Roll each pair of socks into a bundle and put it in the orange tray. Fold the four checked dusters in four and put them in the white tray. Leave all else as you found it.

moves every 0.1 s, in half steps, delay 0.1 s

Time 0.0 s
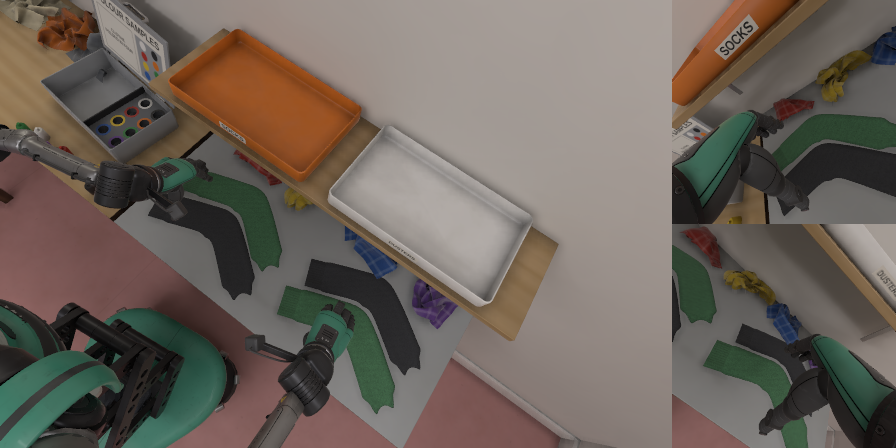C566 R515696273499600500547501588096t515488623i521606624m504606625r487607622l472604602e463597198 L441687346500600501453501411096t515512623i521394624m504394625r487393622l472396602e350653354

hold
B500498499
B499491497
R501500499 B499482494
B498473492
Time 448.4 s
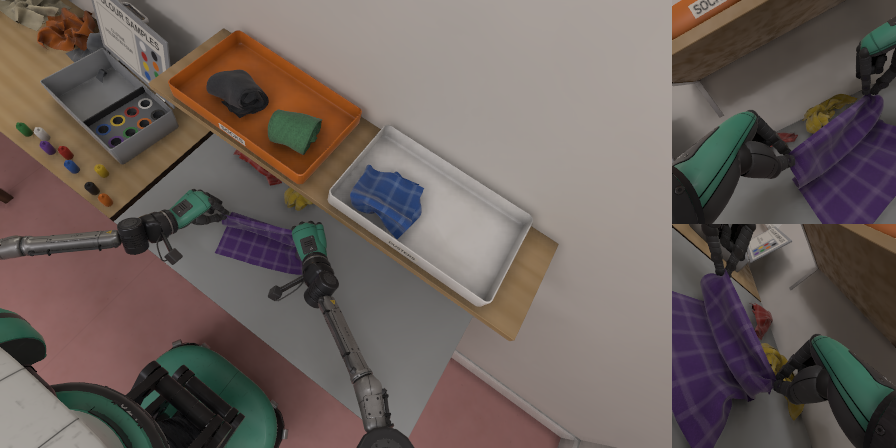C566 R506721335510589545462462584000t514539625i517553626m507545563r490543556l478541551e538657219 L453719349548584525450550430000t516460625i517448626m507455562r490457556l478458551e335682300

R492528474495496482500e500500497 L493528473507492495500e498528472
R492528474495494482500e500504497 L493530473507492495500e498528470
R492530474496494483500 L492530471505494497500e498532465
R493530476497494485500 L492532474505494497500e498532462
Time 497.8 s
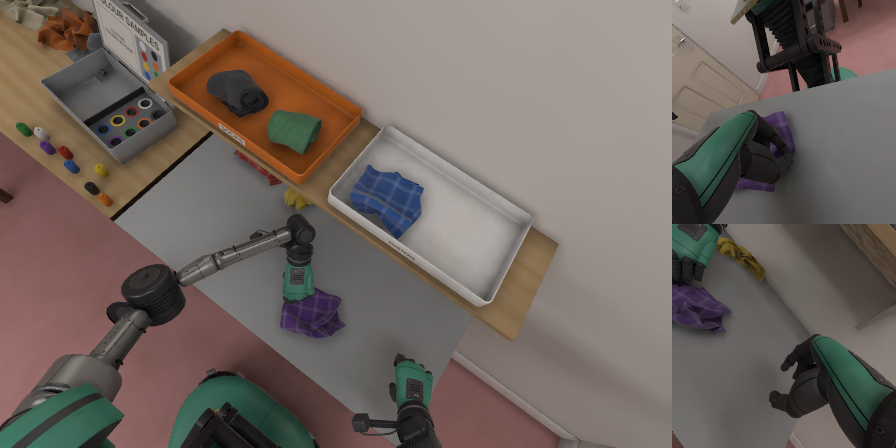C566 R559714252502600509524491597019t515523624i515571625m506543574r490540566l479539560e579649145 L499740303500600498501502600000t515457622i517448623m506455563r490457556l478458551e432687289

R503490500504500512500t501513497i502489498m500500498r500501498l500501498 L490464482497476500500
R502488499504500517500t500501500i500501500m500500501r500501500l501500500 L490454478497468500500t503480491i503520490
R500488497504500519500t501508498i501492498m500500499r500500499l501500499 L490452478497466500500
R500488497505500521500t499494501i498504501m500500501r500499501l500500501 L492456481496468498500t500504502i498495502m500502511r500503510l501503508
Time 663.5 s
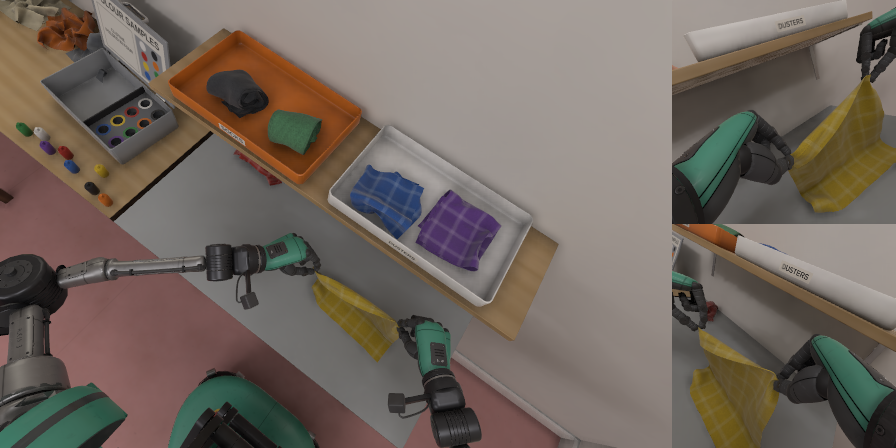C566 R559692276477588541519463591000t515540625i517551625m506545563r490543556l478542551e577672151 L511702310554584492426544449000t516460623i516445624m507455563r490457556l478458551e383672288

hold
hold
hold
hold
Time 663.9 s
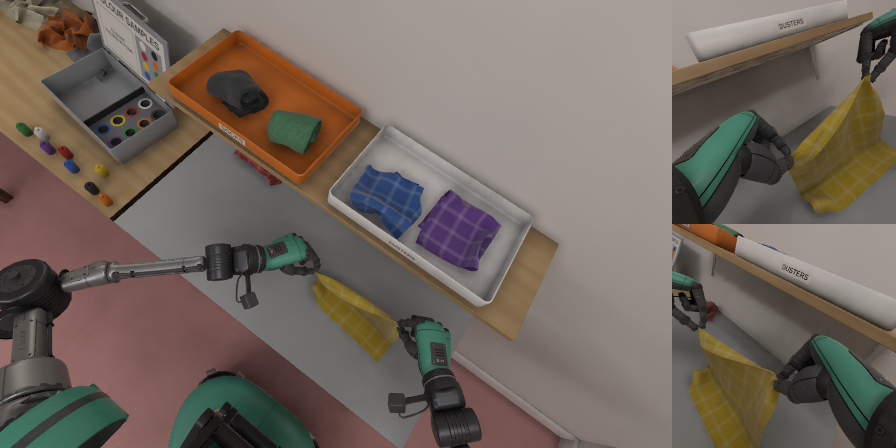C566 R559692276477588541519463591000t515540625i517551625m506545563r490543556l478542551e577672151 L511702310555583493426544449000t516460623i516445624m507455563r490457556l478458551e383675287

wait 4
R495482496496502501500 L499490496494498502500
R493464493493502500500 L499480491487498502500
R490446490491502501500 L498472487482498503500
R488438486487504502500 L497468482480498502500
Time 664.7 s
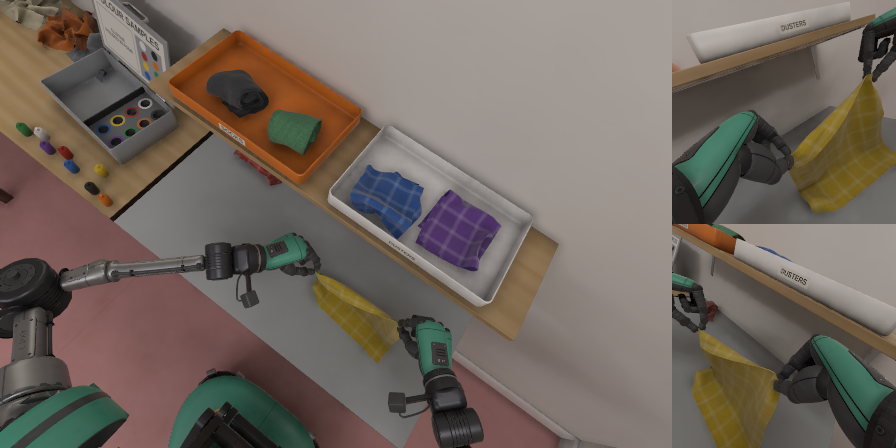C566 R558690275478589539520465591000t515540625i517551625m506545563r490543556l478542551e577671152 L511701309554584490426542447000t516460623i516445624m507455563r490457556l478458551e384675287

R488434486484504501500 L497464482478498503500
R486434488486502500500 L499464484478498503500
R486432488487502502500 L500466483477496502500
R486434490486504500500 L502472482475496503500
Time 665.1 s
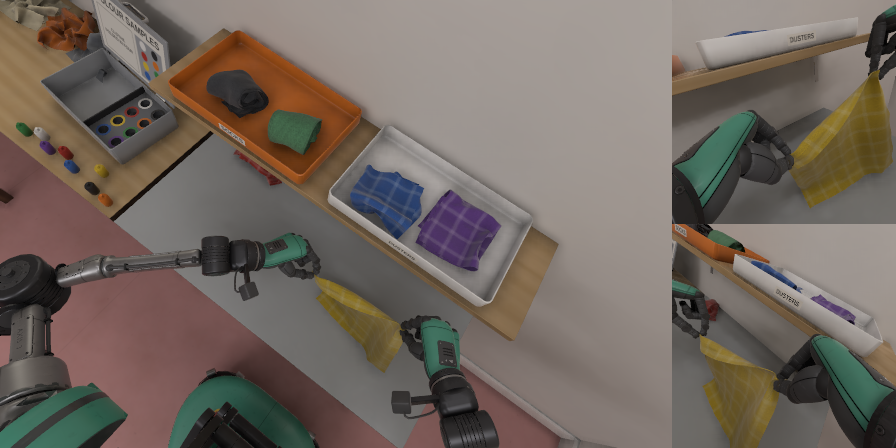C566 R555675272477593530522475594000t515540625i517551625m506545563r490543556l478542551e579667157 L511693305553582477426530439000t516460623i516446624m507455563r490457556l478458551e384672288

R484436494487506499500 L507480483474494498500
R481440501489506498500 L513494481474492494500
R479442508491506497500 L520508479472488491500
R476444512492506496500 L524516478469486487500
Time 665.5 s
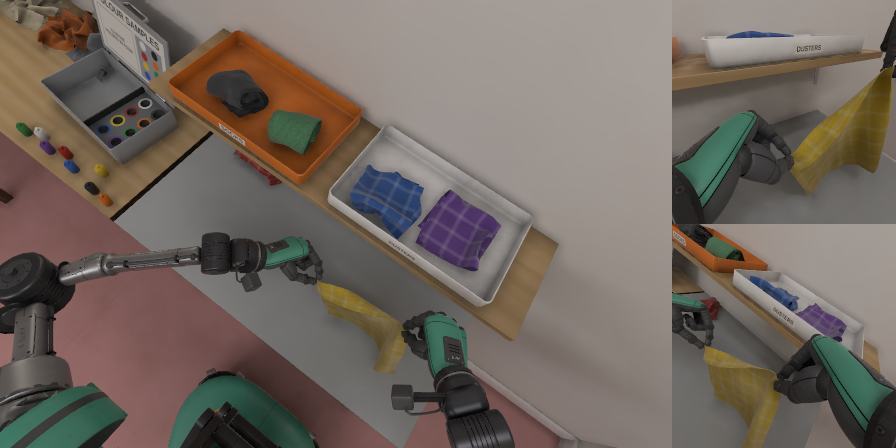C566 R553663270478595523526483595000t515540625i517551626m506545563r490543556l478542551e580662167 L512688301554577466429520432000t515460623i516446624m507455563r490457556l478458551e386673289

R476444514493506497500 L524520478469486487500
R474446516493506497500 L526522477469486487500
R469452519494508495500 L527526476473486485500
R466460524495508493500 L526530477474486484500
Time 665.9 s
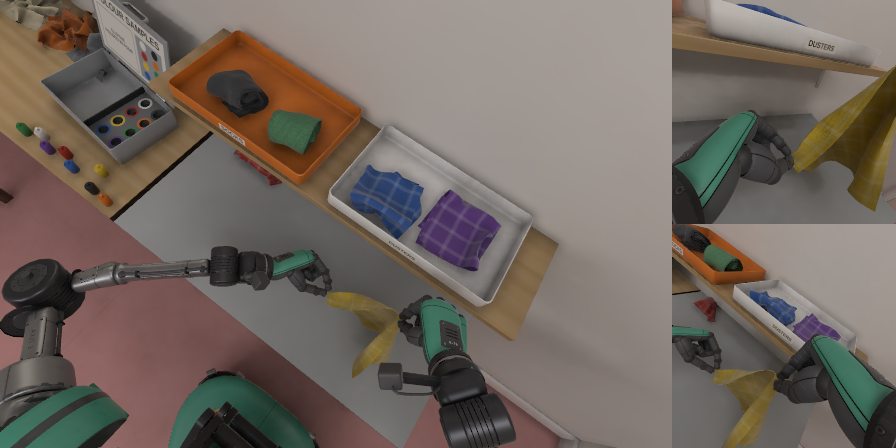C566 R547649273482597518530488595000t515540625i517551626m506545563r490543556l478542551e579655179 L518692295565561454439507421000t515460623i516446624m507455563r490457556l478458551e388679287

R464470525498506494500 L523530481480488485500
R469480522499506496500e486472536 L520526486485490486500
R482490513 L510516490492494491500
R495496503
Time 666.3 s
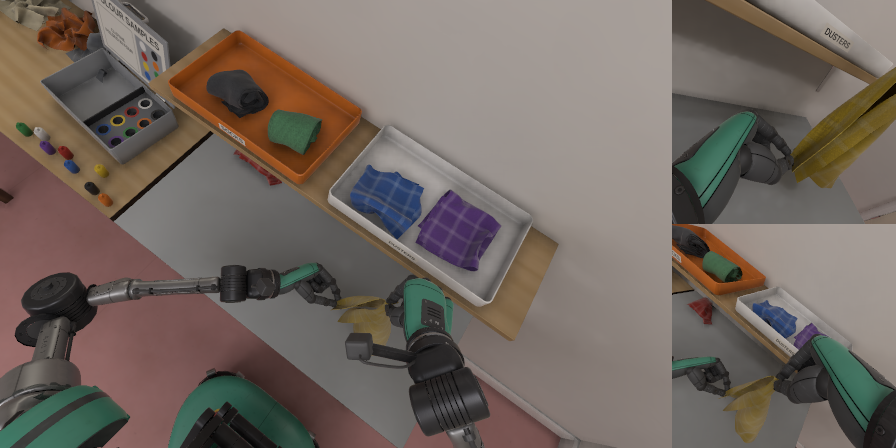C566 R540643279487598516534490593000t515540625i517551626m506545563r490543556l478542551e576648190 L524698291575545452446500416000t515460623i516446624m507455563r490457556l478458551e391689283

hold
hold
hold
hold
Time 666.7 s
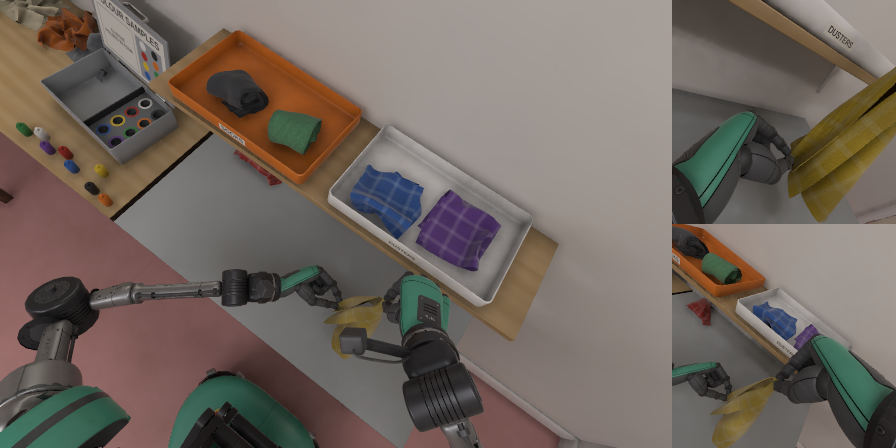C566 R540642279487598516535489593000t515540625i517551626m506545563r490543556l478542551e576648191 L524698290576544452447500415000t515460623i516446624m507455563r490457556l478458551e391690282

hold
hold
hold
hold
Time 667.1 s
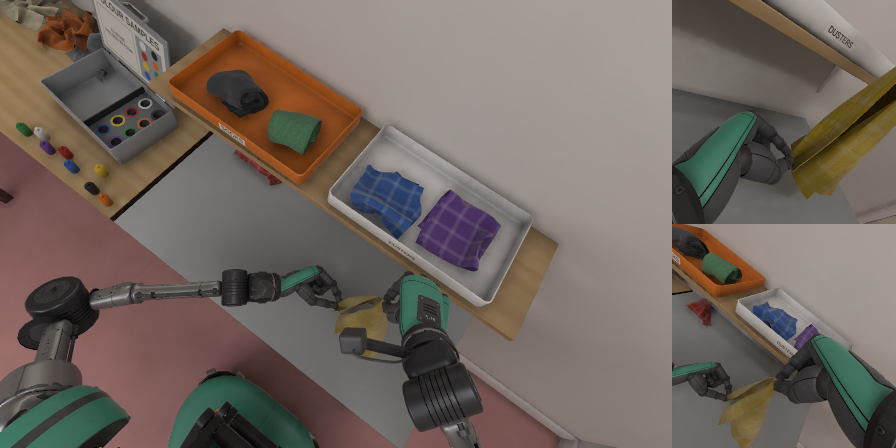C566 R540642279487598516535489593000t515540625i517551626m506545563r490543556l478542551e576648191 L524698290576544452447500415000t515460623i516446624m507455563r490457556l478458551e391690282

hold
hold
hold
hold
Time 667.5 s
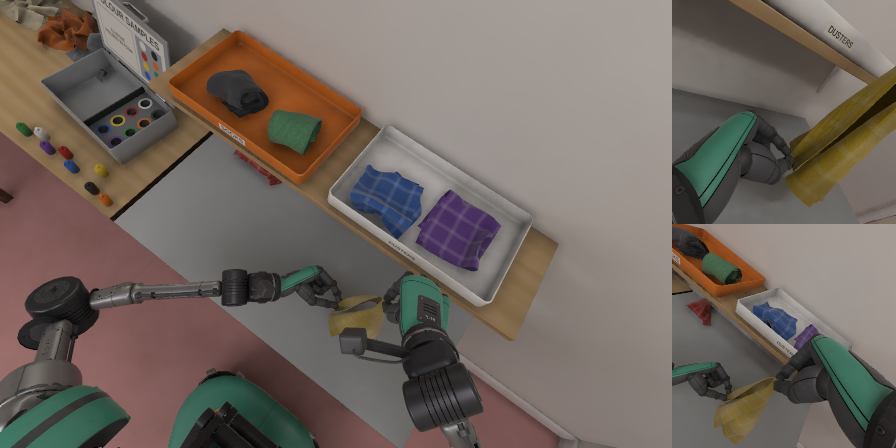C566 R540642279487598516535489593000t515540625i517551626m506545563r490543556l478542551e576648191 L524698290576544452447500415000t515460623i516446624m507455563r490457556l478458551e391690282

hold
hold
hold
hold
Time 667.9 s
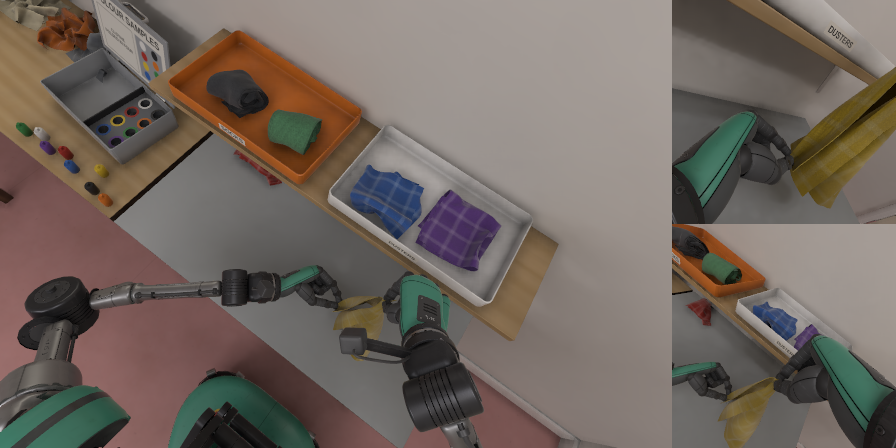C566 R540642279487598516535489593000t515540625i517551626m506545563r490543556l478542551e576648191 L524698290576544452447500415000t515460623i516446624m507455563r490457556l478458551e391690282

hold
hold
hold
hold
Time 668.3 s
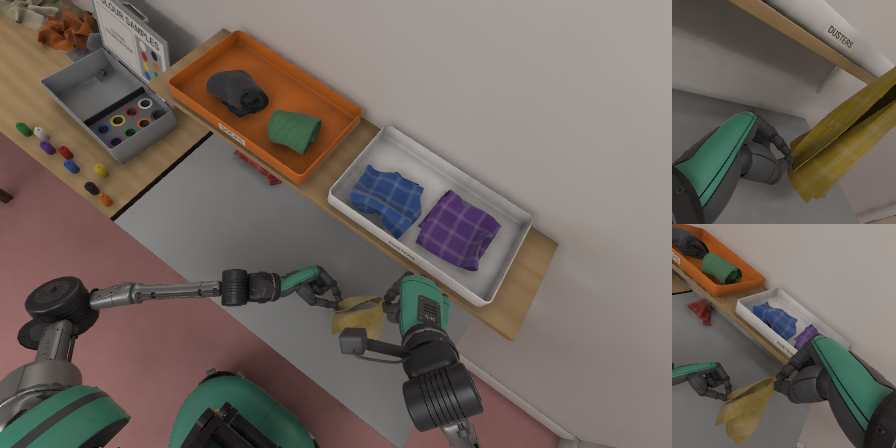C566 R540642279487598516535489593000t515540625i517551626m506545563r490543556l478542551e576648191 L524698290576544452447500415000t515460623i516446624m507455563r490457556l478458551e391690282

hold
L497500500t503478490i505523489
L494500499t501490496i502511495m500500503r500502502l501502502
L493498500t500506500i500495500m500503506r500501504l501503505
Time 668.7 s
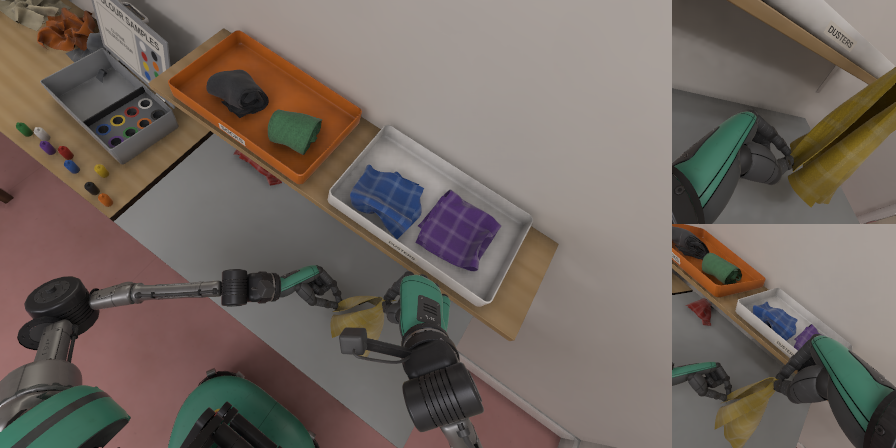C566 R540642279487598516535489593000t515540625i517551626m506545563r490543556l478542551e576648191 L524698290576544452447500415000t515460623i516446624m507455563r490457556l478458551e390690282

L490498502t500514502i499487501m499500507r500502505l501502507
L483496504t500516502i499485501m499500505r500501504l500501505
L478494503t500511501i499490501m500500503r500500502l500500504
L475494506m500500502r500500502l500500502
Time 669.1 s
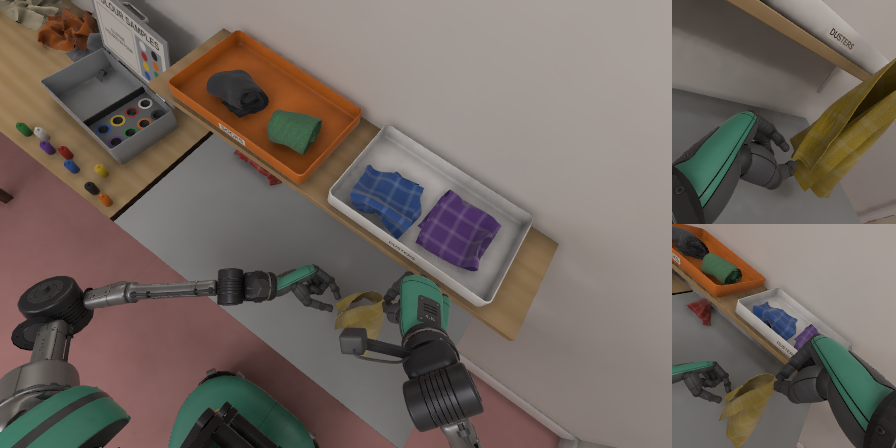C566 R540642279487598516535489593000t515540625i517551626m506545563r490543556l478542551e576648191 L522698291576544452447500415011t515471624i516435625m506456570r490459562l479461558e388688282

L475494506t500501500m500500502r500500502
L483496504m500500502r500500502
Lt500499500m500500502r500500502
Lm500500502
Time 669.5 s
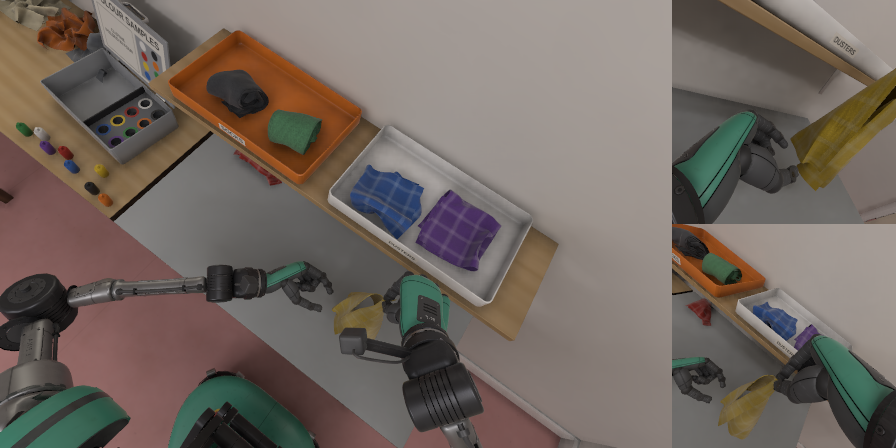C566 R539642279487598516535489593000t515540625i517551626m506545563r490543556l478542551e576648191 L517697292576544452447500415017t515476624i515431625m506457572r490459564l478461560e383684282

hold
Lr500501501
hold
hold
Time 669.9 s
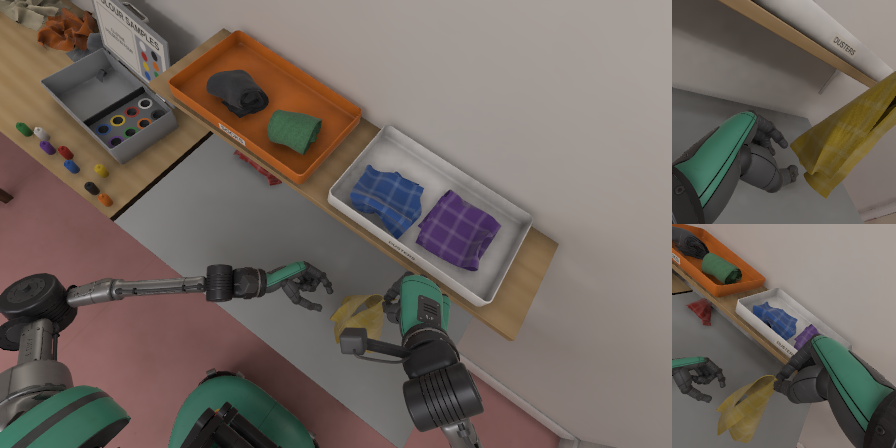C566 R540642279487598516535489593000t515540625i517551626m506545563r490543556l478542551e576648191 L517697292576544452447500415016t515475624i515431625m506457574r490459565l478461560e383684282

hold
hold
hold
hold
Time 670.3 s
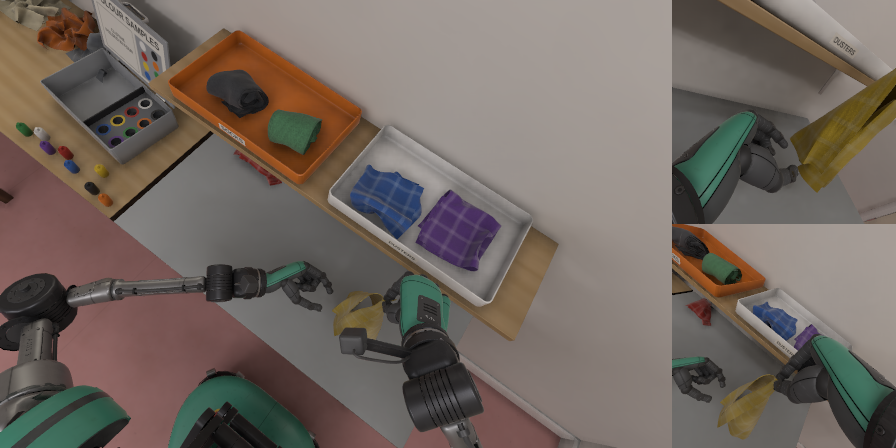C566 R540642279487598516535489593000t515540625i517551626m506545563r490543556l478542551e576648191 L517697292576544452447500415016t515475624i515431625m506457574r490460566l478461560e383684282

hold
hold
hold
hold
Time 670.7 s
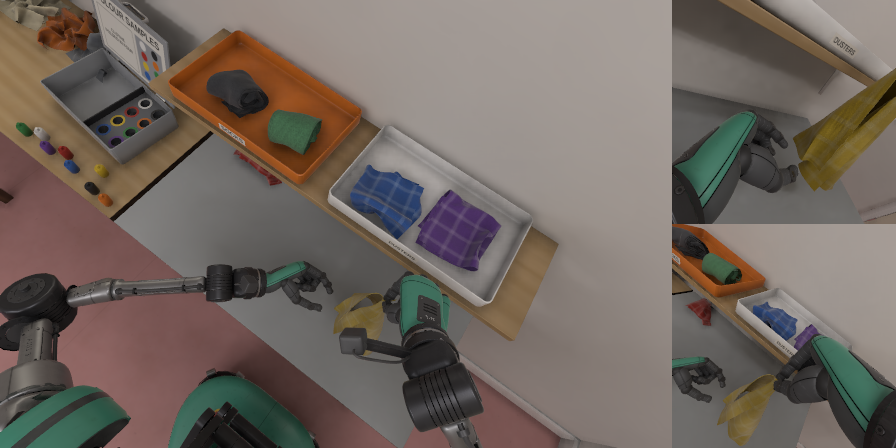C566 R540642279487598516535489593000t515540625i517551626m506545563r490543556l478542551e576648191 L517697292576544452447500415016t515475624i515431625m506457574r490460566l478461560e383684282

hold
hold
hold
hold
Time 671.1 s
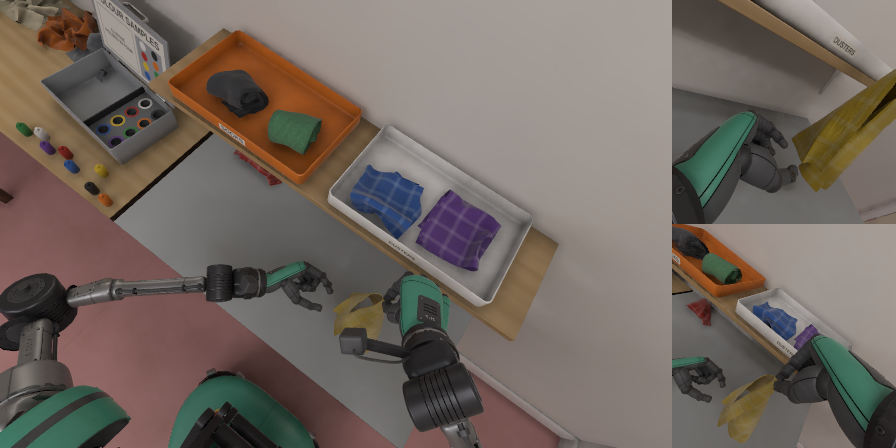C566 R540642279487598516535489593000t515540625i517551626m506545563r490543556l478542551e576648191 L517697292576544452447500415016t515475624i515431625m506457574r490460566l478461560e383684282

hold
hold
hold
hold
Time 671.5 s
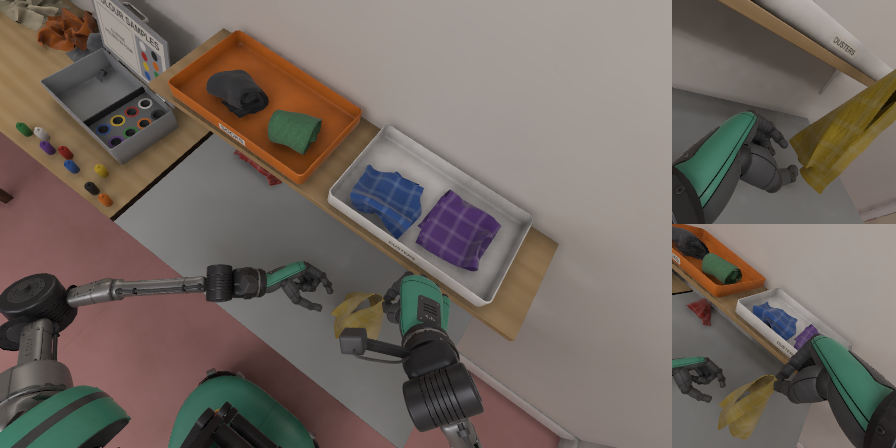C566 R540642279487598516535489593000t515540625i517551626m506545563r490543556l478542551e576648191 L517697292576544452447500415016t515475624i515431625m506457574r490460566l478461560e383684282

hold
hold
hold
hold
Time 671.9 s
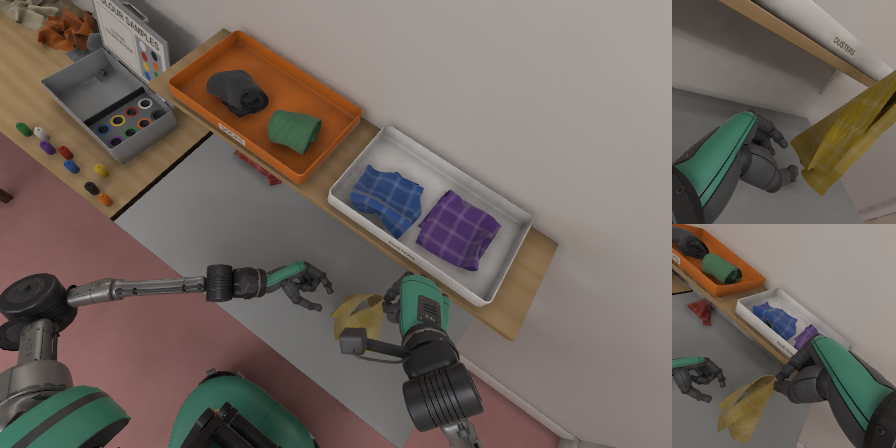C566 R540642279487598516535489593000t515540625i517551626m506545563r490543556l478542551e576648191 L517697292576544452447500415016t515475624i515431625m506457574r490460566l478461560e383684282

hold
hold
hold
hold
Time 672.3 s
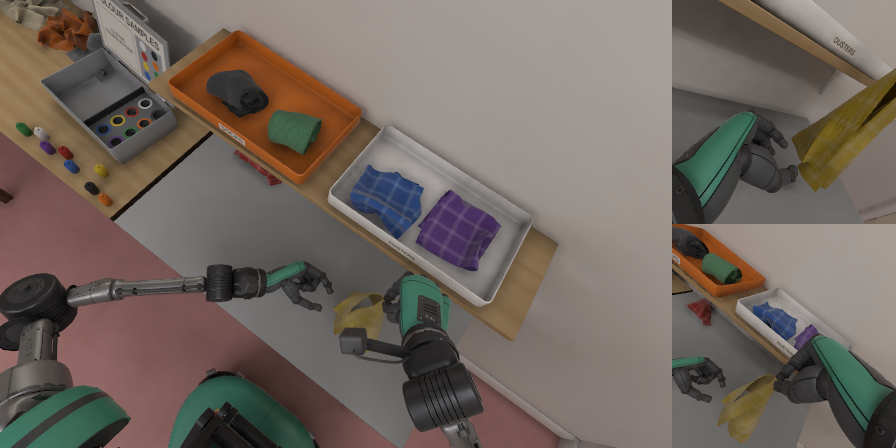C566 R540642279487598516535489593000t515540625i517551626m506545563r490543556l478542551e576648191 L517697292576544452447500415016t515475624i515431625m506457574r490460566l478461560e383684282

hold
hold
hold
hold
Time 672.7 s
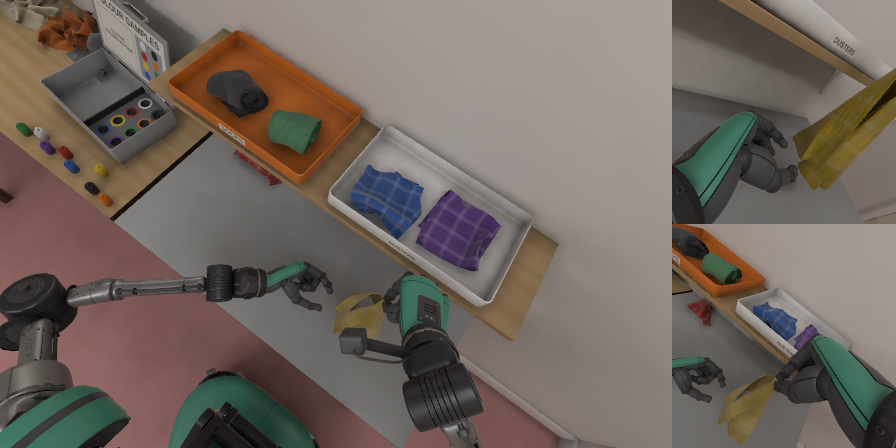C566 R540642279487598516535489593000t515540625i517551626m506545563r490543556l478542551e576648191 L517697292576544452447500415016t515475624i515431625m506457574r490460566l478461560e383684282

hold
hold
hold
hold
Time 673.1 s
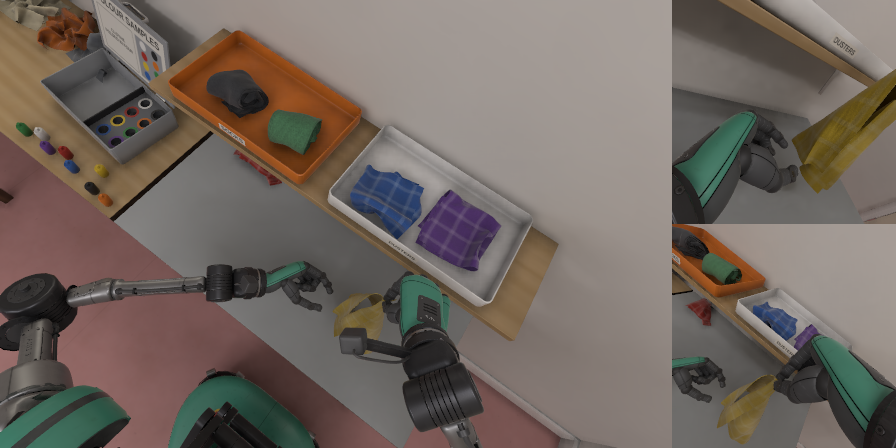C566 R540642279487598516535489593000t515540625i517551626m506545563r490543556l478542551e576648191 L517697292576544452447500415016t515475624i515431625m506457574r490460566l478461560e383684282

hold
hold
hold
hold
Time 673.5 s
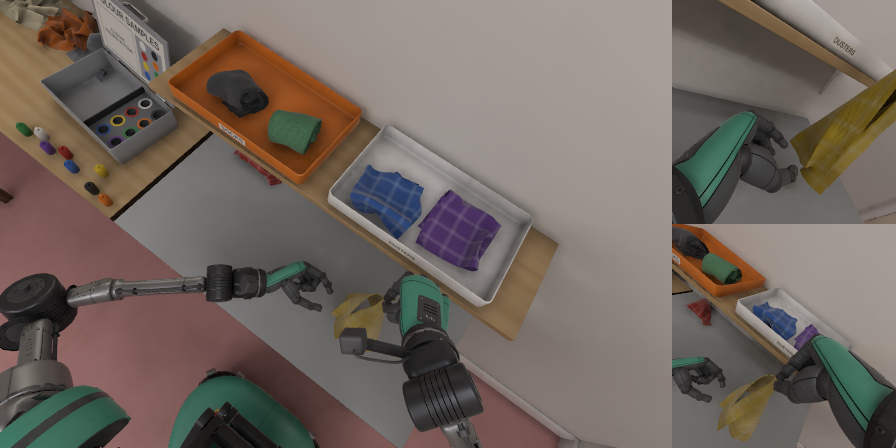C566 R540642279487598516535489593000t515540625i517551626m506545563r490543556l478542551e576648191 L517697292576544452447500415016t515475624i515431625m506457574r490460566l478461560e383684282

hold
hold
R498498501494502492500
R498498501487504485500
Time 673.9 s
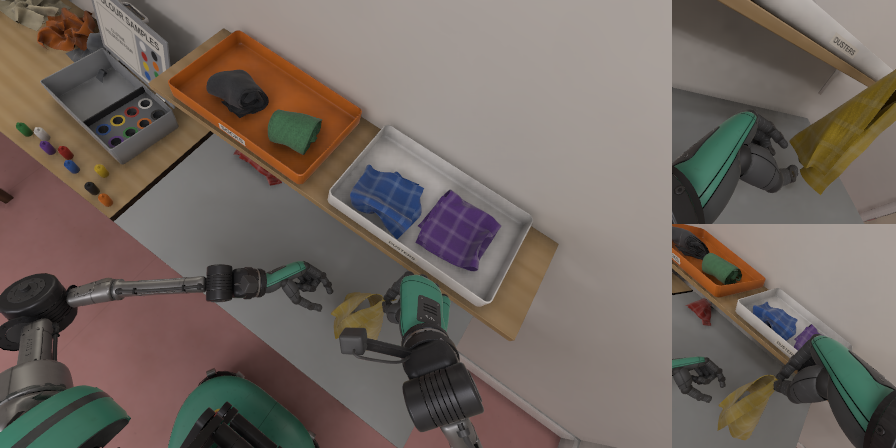C566 R540642279487598516535490593000t515540625i517551626m506545563r490543556l478542551e576648191 L517697292576544452447500415016t515475624i515431625m506457574r490460566l478461560e383684282

R497498502482506478500
R495498503480506475500
R495498503479506473500e476448529
R497498502479506473500e476442522
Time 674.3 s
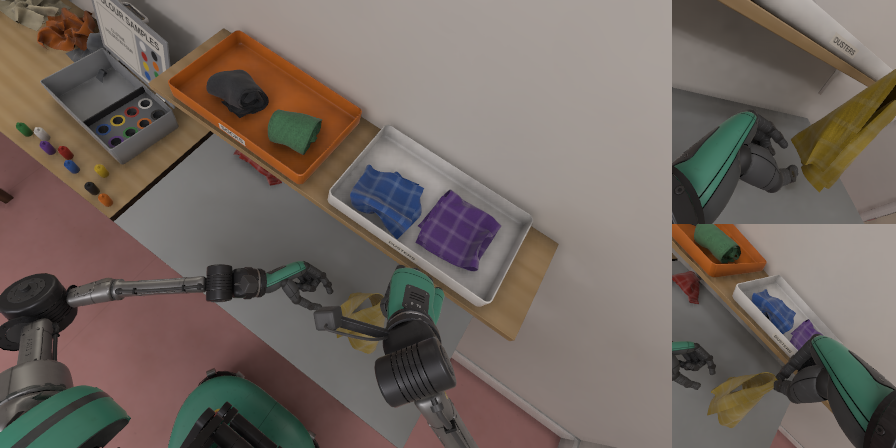C566 R539642279504600502537497593000t515540625i517551626m506545563r490543556l478542551e572641197 L517697292576544452447500415016t515475624i515431625m506457574r490460566l478461560e383684282

R496498501478508472500e472436519
R496498501478508472500e469440519 Le500502500
R497498502479508473500e465442520
R498500504479506473500e464448518
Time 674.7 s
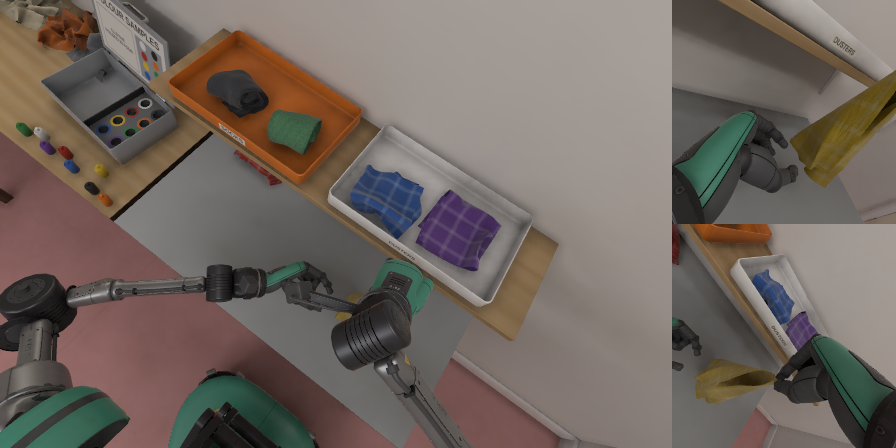C566 R540642279524596484542504591000t515540625i517551626m506545563r490543556l478542551e567628201 L517697292576544452447500415016t515475624i515431625m506457574r490460566l478461560e383684282

R497498502479506473500e461450517
R496500501479506473500e458454520
R497500502483506475500e460460516
R498500501487504482500e469466507
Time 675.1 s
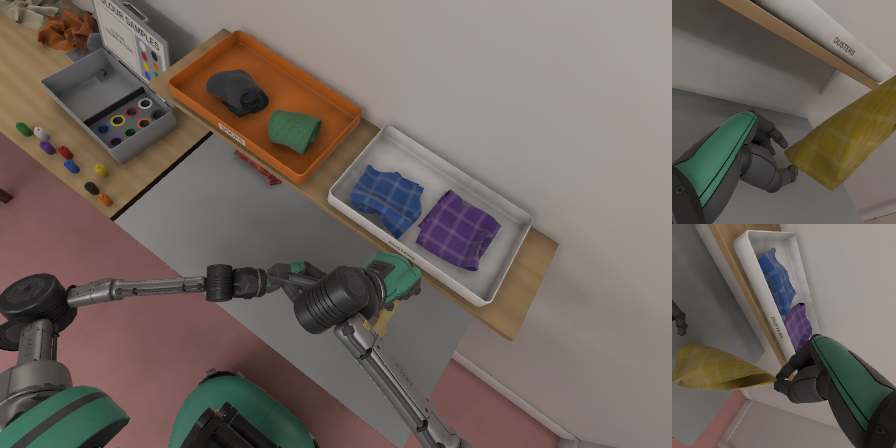C566 R540642279541585468548510587000t515540625i517552626m506545563r490543556l478542551e558617206 L517697292576544452447500415016t515475624i515431625m506457574r490460566l478461560e383684282

R500500500493502490500
hold
hold
hold
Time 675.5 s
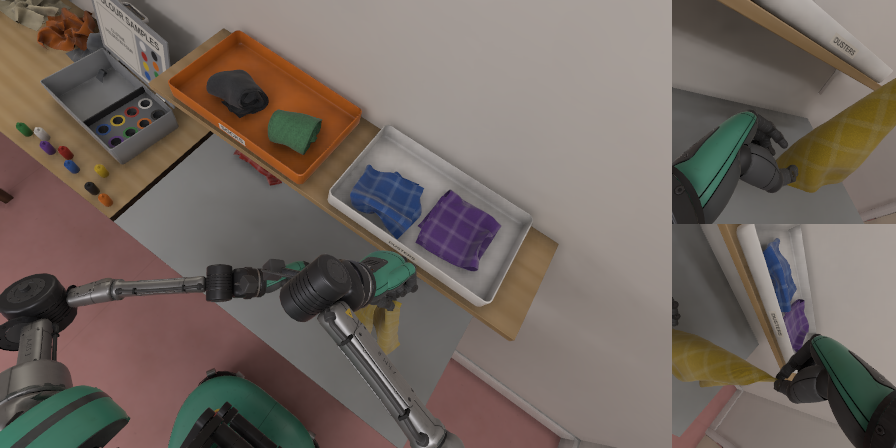C566 R540642279546581464550511586000t515541625i517552626m506545563r490543556l478542551e554613207 L517697292576544452447500415016t515475624i515431625m506457574r490460566l478461560e383684282

hold
hold
hold
hold
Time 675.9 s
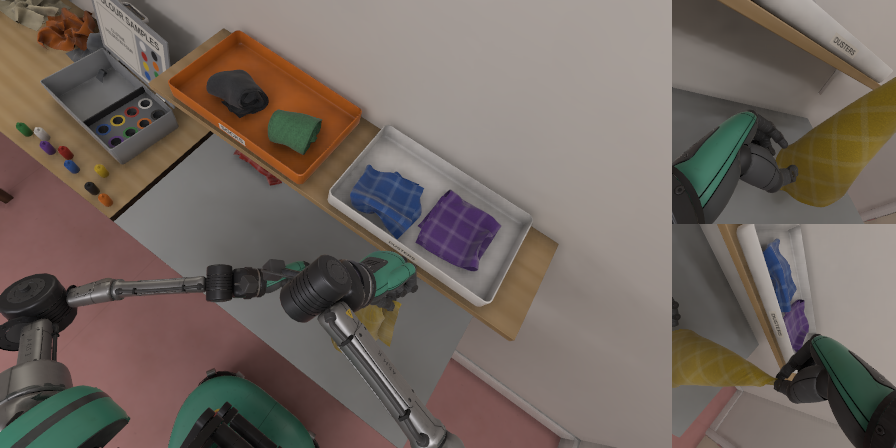C566 R540642279546581464550510586000t515541625i517552626m506545563r490543556l478542551e554613207 L517697292576544452447500415016t515475624i515431625m506457574r490460566l478461560e383684282

hold
hold
hold
hold
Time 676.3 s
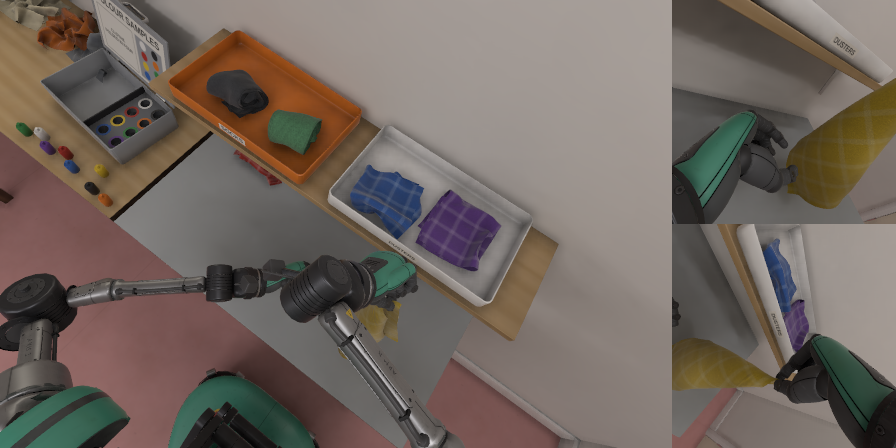C566 R540642279546581464550510586000t515541625i517552626m506545563r490543556l478542551e554613207 L517697292576544452447500415016t515475624i515431625m506457574r490460566l478461560e383684282

hold
hold
hold
hold
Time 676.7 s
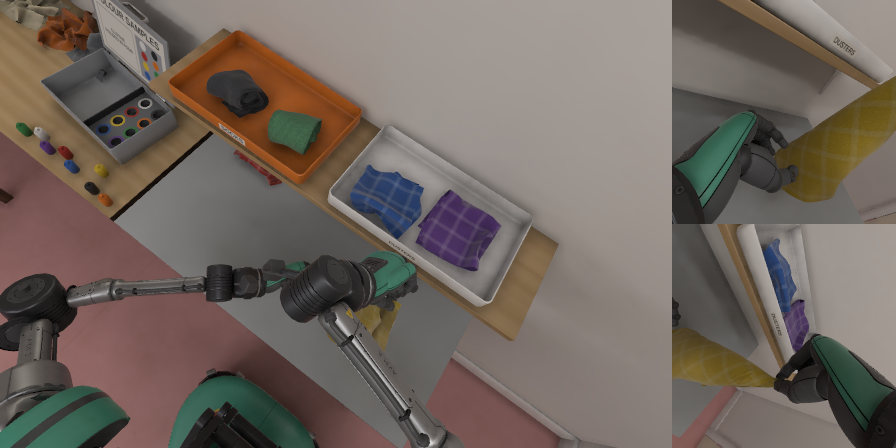C566 R540642279546581464550510586000t515541625i517552626m506545563r490543556l478542551e554613207 L517697292576544452447500415016t515475624i515431625m506457574r490460566l478461560e383684282

hold
hold
hold
hold
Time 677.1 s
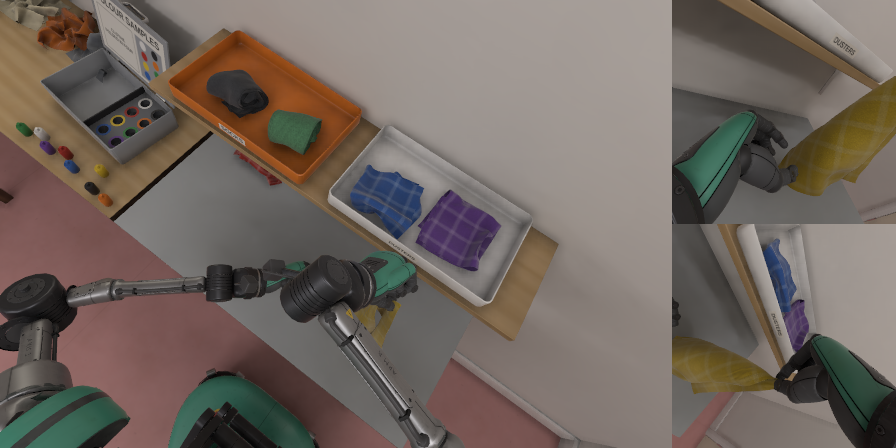C566 R540642279546581464550510586000t515541625i517552626m506545563r490543556l478542551e554613207 L517697292576544452447500415016t515475624i515431625m506457574r490460566l478461560e383684282

hold
hold
hold
hold
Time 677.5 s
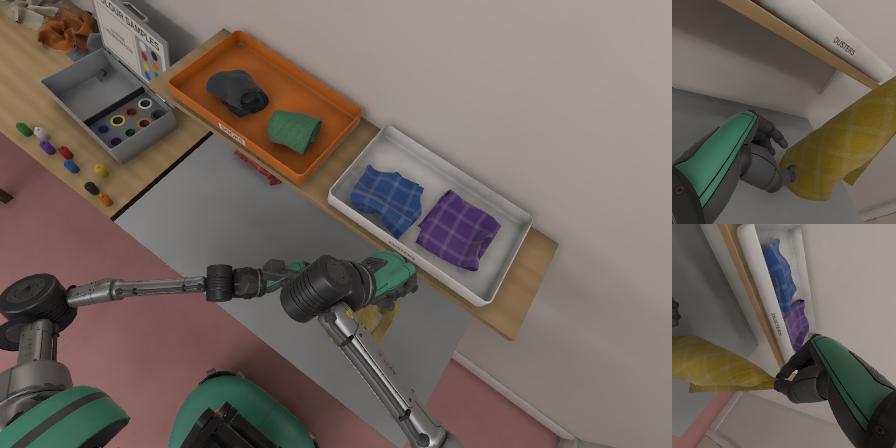C566 R540642279546581464550510586000t515541625i517552626m506545563r490543556l478542551e554613207 L517697292576544452447500415016t515475624i515431625m506457574r490460566l478461560e383684282

hold
hold
hold
hold
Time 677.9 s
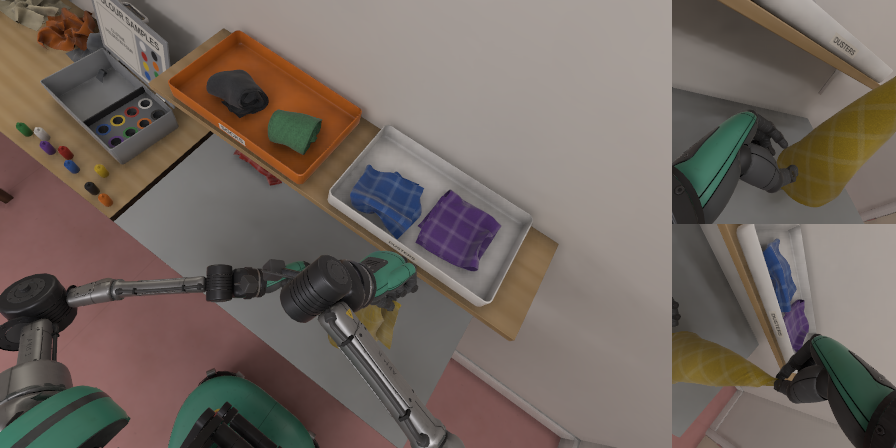C566 R540642279546581464550510586000t515541625i517552626m506545563r490543556l478542551e554613207 L517697292576544452447500415016t515475624i515431625m506457574r490460566l478461560e383684282

hold
hold
hold
hold
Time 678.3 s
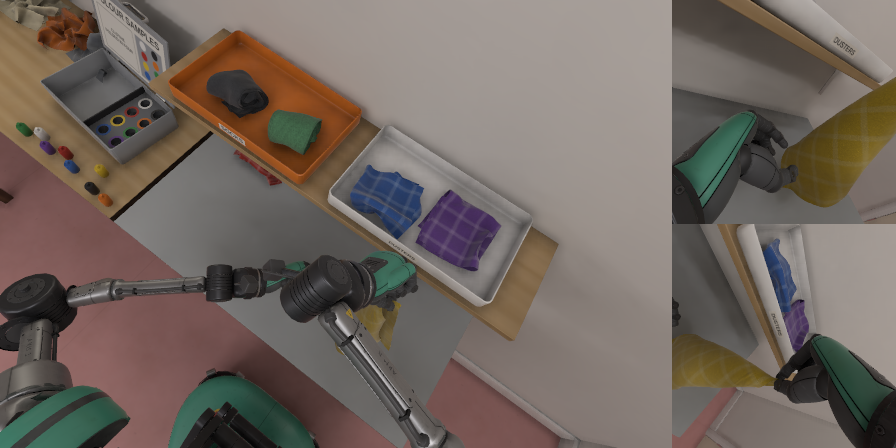C566 R540642279546581464550510586000t515541625i517552626m506545563r490543556l478542551e554613207 L517697292576544452447500415016t515475624i515431625m506457574r490460566l478461560e383684282

hold
hold
hold
hold
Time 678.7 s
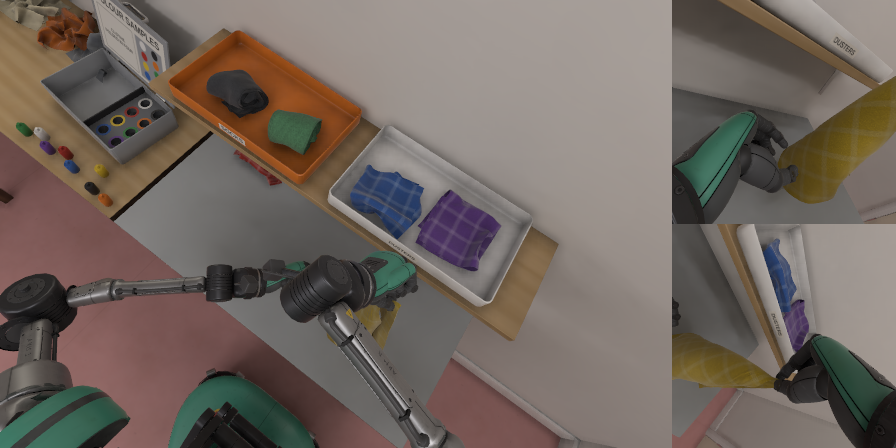C566 R540642279546581464550510586000t515541625i517552626m506545563r490543556l478542551e554613207 L517697292576544452447500415016t515475624i515431625m506457574r490460566l478461560e383684282

hold
hold
hold
hold
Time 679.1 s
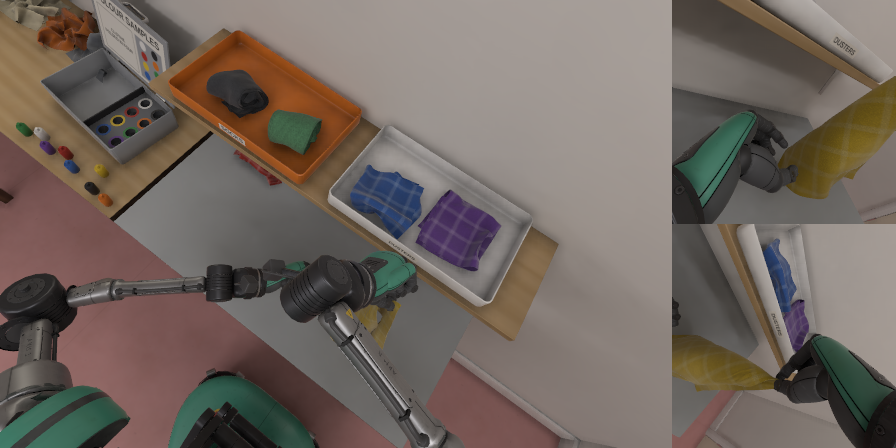C566 R540642279546581464550510586000t515541625i517552626m506545563r490543556l478542551e554613207 L517697292576544452447500415016t515475624i515431625m506457574r490460566l478461560e383684282

hold
hold
hold
hold
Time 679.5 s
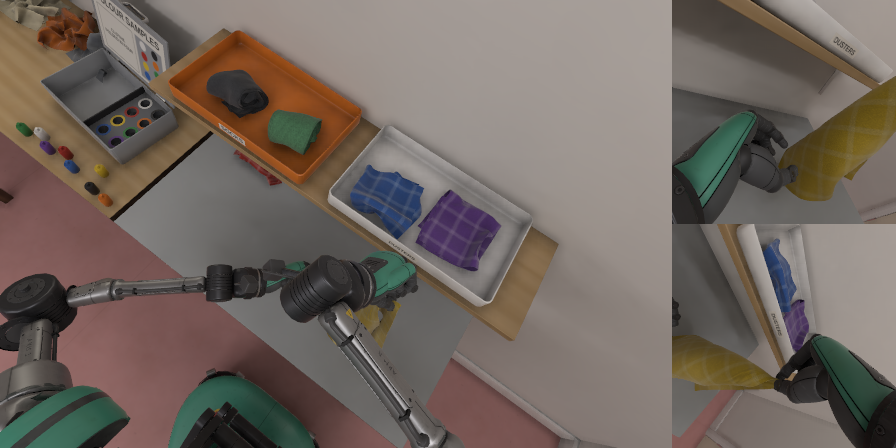C566 R540642279546581464550510586000t515541625i517552626m506545563r490543556l478542551e554613207 L517697292576544452447500415016t515475624i515431625m506457574r490460566l478461560e383684282

hold
hold
hold
hold
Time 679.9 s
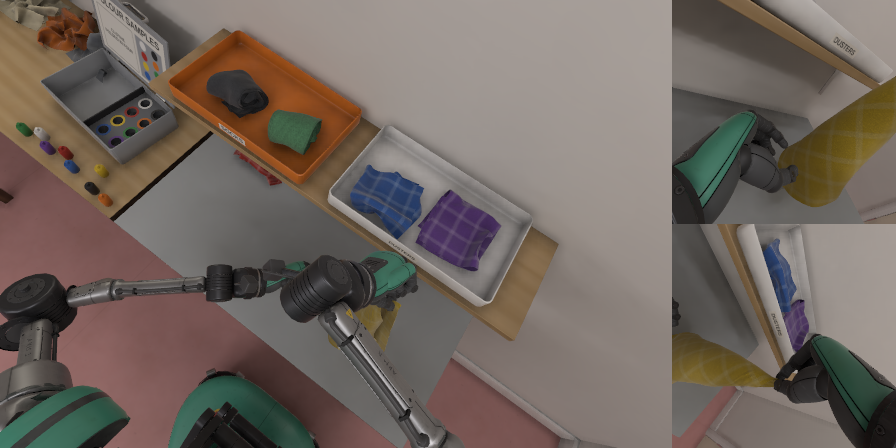C566 R540642279546581464550510586000t515541625i517552626m506545563r490543556l478542551e554613207 L517697292576544452447500415016t515475624i515431625m506457574r490460566l478461560e383684282

hold
hold
hold
hold
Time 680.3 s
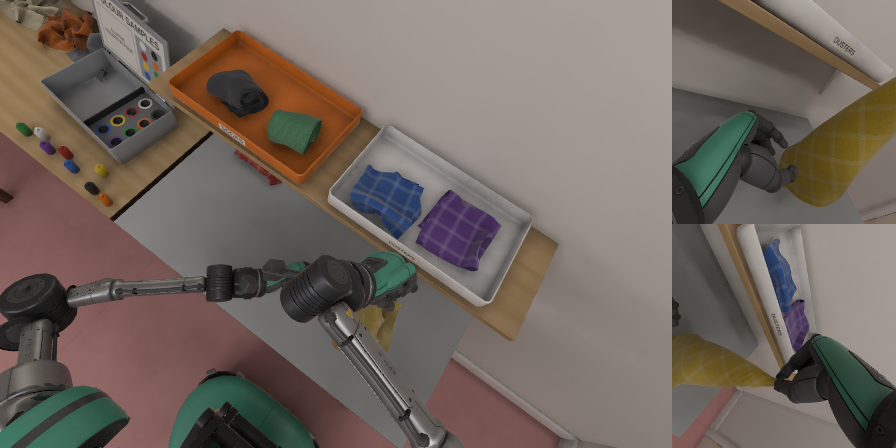C566 R540642279546581464550510586000t515541625i517552626m506545563r490543556l478542551e554613207 L517697292576544452447500415016t515475624i515431625m506457574r490460566l478461560e383684282

hold
hold
hold
hold
